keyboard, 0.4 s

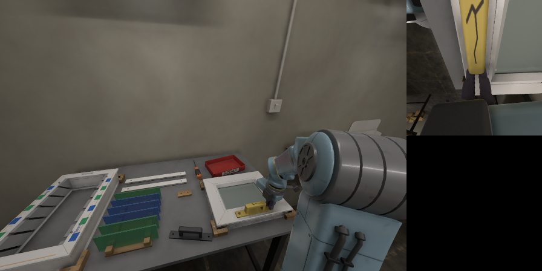R 281 495 404, 0 100 1, -37 0 93, 7. Camera 558, 0 40 92, 100 0 0

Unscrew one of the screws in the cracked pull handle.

> a2 s2 e28 z15
